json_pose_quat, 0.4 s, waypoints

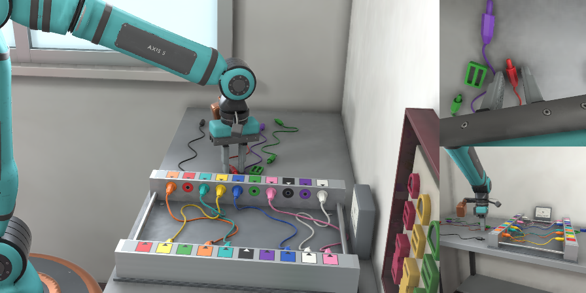R 609 158 14, 0 0 -100, -93 -38 0, 27. Camera 712 -1121 651, -10 91 -41, 99 11 0
{"arm": {"position": [0.609, 0.158, 0.014], "rotation": [0.000, 0.829, -0.559, -0.001], "gripper": 0.027}}

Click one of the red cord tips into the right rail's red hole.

{"arm": {"position": [0.609, 0.159, 0.014], "gripper": 0.000}}
